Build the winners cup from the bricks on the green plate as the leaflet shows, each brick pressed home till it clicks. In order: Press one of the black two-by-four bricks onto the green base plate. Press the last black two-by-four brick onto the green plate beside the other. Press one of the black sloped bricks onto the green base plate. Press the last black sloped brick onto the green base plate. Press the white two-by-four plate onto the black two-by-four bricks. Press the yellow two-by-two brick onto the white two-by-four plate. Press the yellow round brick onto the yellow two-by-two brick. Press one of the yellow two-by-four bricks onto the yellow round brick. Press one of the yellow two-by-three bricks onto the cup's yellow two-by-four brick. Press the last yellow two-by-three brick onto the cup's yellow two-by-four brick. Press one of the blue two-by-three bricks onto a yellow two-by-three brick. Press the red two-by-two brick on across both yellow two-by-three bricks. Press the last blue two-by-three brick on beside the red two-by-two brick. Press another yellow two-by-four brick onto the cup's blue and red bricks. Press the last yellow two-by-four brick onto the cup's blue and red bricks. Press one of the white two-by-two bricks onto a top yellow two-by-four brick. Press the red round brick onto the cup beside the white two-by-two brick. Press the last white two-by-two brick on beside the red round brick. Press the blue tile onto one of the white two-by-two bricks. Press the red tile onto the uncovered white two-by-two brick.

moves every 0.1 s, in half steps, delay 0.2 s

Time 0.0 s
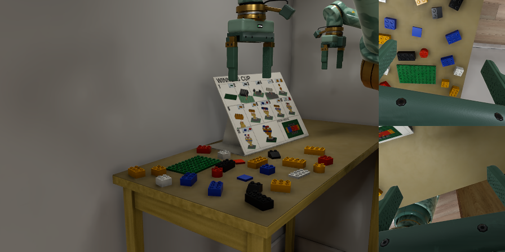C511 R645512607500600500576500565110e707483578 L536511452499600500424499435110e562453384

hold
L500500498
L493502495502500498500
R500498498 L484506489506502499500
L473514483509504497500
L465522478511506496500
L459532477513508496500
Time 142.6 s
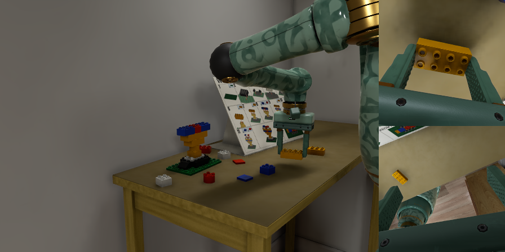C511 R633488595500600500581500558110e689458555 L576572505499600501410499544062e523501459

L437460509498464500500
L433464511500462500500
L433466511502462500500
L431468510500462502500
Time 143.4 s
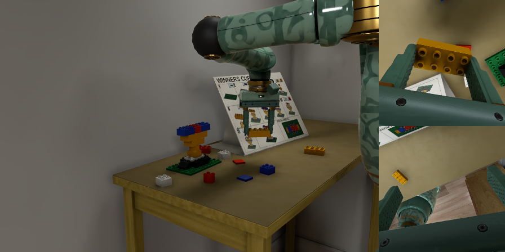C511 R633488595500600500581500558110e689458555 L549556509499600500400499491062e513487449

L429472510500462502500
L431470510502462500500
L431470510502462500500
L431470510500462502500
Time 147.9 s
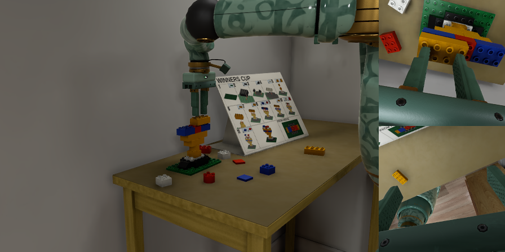C511 R633488595500600500581500558110e689458555 L507542516499600500438500421017e510479444

L500504500
L502508498
L500508498
L497508495
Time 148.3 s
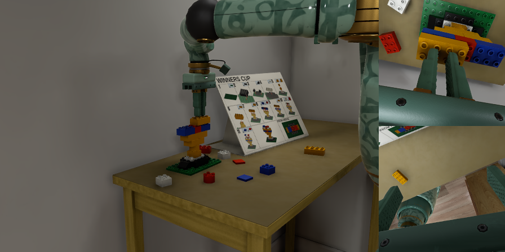C511 R633488595500600500581500558110e689458555 L507543516499600500438500421012e510479444

L497512495498500500500
L495514495
L493518493
L491520492
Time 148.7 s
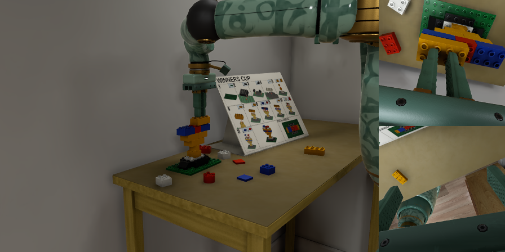C511 R634488595500600500581500558110e689458555 L507543516500600500438500421012e510480444

L492524490
L490528490496500501500
L490530488
L488532488
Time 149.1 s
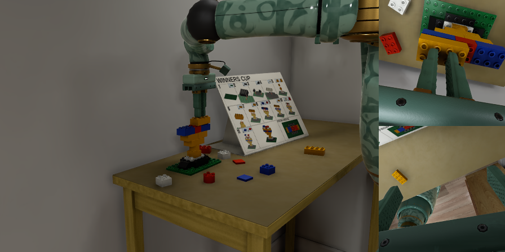C511 R634488595500600500581500558110e689458555 L507544516500600501438501421012e510480444

L488532488
L488534488494498501500
L488536488
hold
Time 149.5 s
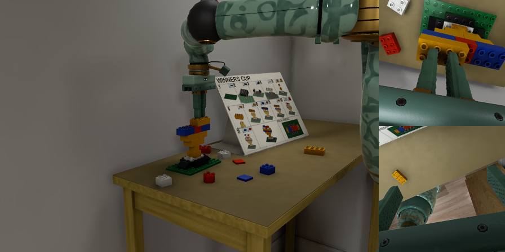C511 R634488595500600500581500558110e689458555 L507544515500600501438501421012e510480444

hold
L486540485
L486542485
L486544485
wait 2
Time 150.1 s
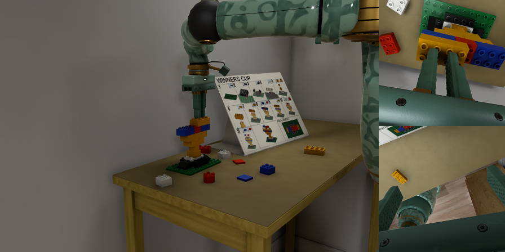C511 R635488595500600500581500558110e689458555 L507544515500600500438500421012e510480444

L493522493496500501500
L500502498500500502500
L504488501
L512478502
L535482506500498500500
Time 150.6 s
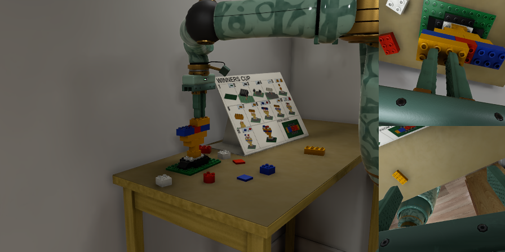C511 R633488595500600500581500558110e689458555 L506544515500600500439500421012e510480444

L555498510500498500539
L571512514500496500500
L586520519
L596524521500496500500
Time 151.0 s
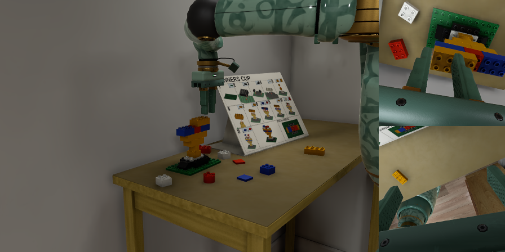C511 R633488595500600500581500558110e689458555 L515542517499600500439500420042e511478445

L598526519500496500500
L598526519500496500500
L598526521500496498500
L598526521500496498500
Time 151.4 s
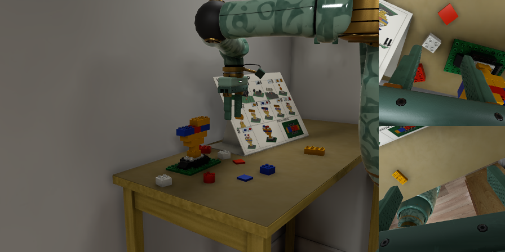C511 R633488595500600500581500558110e689458555 L536547522499600500442500419051e515479453

L598526521500496500500
L598524521500496500500
L598524519500496500500
L598526519502496500500
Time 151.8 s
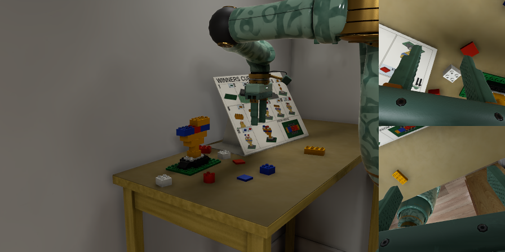C511 R633488595500600500581500558110e689458555 L558553527499600500445499417051e524481464

L596526521502496500500
L598526521500496498500
L598524521500496498500
L588524520502496500500
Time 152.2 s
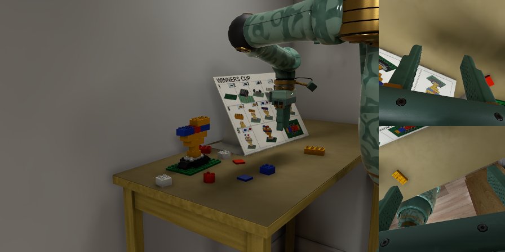C511 R633488595500600500581500558110e689458555 L579559532499600500448499415051e537484475

L578524516502496500500
L565526513
L553528511502498498500
L539530507
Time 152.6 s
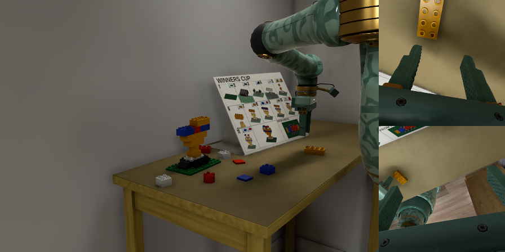C511 R634488595500600500581500558110e689458555 L598565536499600500450499413051e552489483

L526530505500498500500
L512524502
L504516501
L500508500
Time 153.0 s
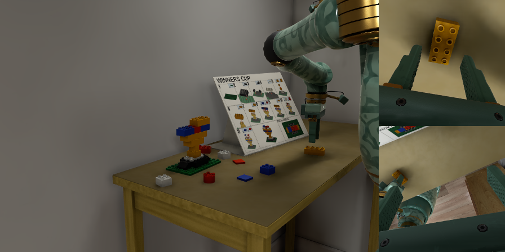C511 R633488595500600500581500558110e689458555 L605571538499600499451499413051e561494485

hold
hold
hold
L501508496
L503518494502498500500
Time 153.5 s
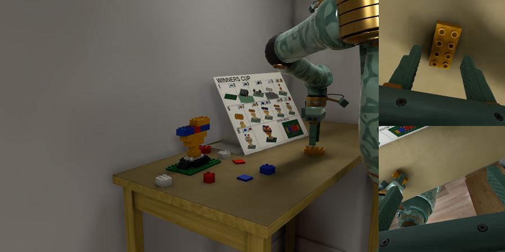C511 R633488595500600500581500558110e689458555 L605573538500600500451500413051e562495485

L503526494
L503528496
L502522498
L500512500
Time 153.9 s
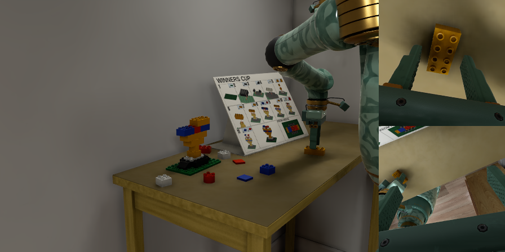C511 R633488595500600500581500558110e689458555 L606577537499600500452500412051e563498484

L500504500
hold
hold
L500500500500500500460
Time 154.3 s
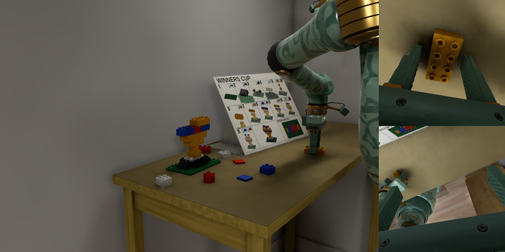C511 R633488595500600500581500558110e689458555 L606580537499600500452500412051e564500484

L498500500500500500460
L500498498500500500460
L500498498500500500490
L500496500500500500490
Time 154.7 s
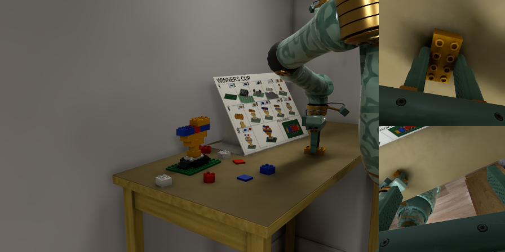C511 R633488595500600500581500558110e689458555 L606580537499600500452500412030e564500484

L498482500500504500490
L494466497500508500500
L485458493500514500500e475466502
L477456490498520500500
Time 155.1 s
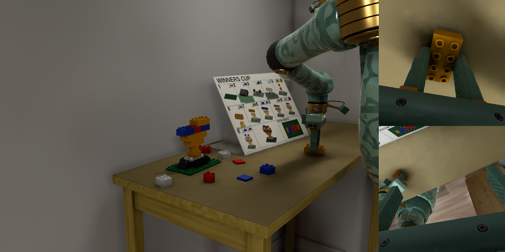C511 R633488595500600500581500558110e689458555 L606577537499600501450500413030e563499484

L462456487498524500500
L448458483498526500500
L433460478500530500500
L423464474500534500500
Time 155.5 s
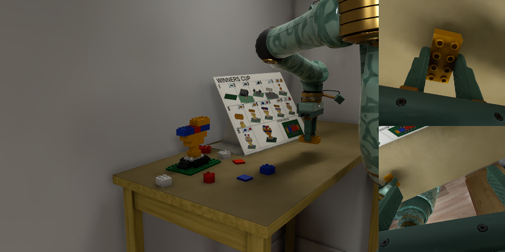C511 R634488595500600500581500558110e689458555 L599568535500600501437500422030e556492483

L418466471498536500500
L414468471498536502500
L412470470498538502500
L412472470498538500500
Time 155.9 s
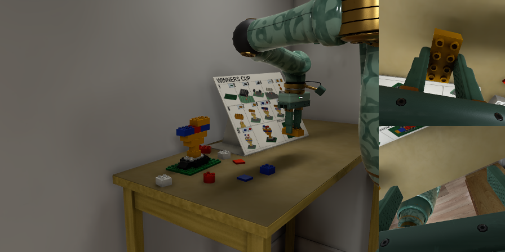C511 R633488595500600500581500558110e689458555 L582560530500600501419501441030e540487476

L411472472498538500500
L411472472498538500500
L412470470498536502500
L412470470500536502500
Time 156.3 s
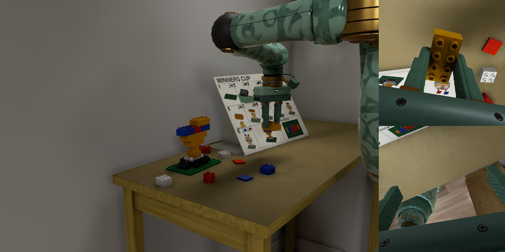C511 R633488595500600500581500558110e689458555 L562554523500600501406500466030e525484465

L414470471500538500500
L412472470498538500500
L411472472498538500500
L411470472500538500500
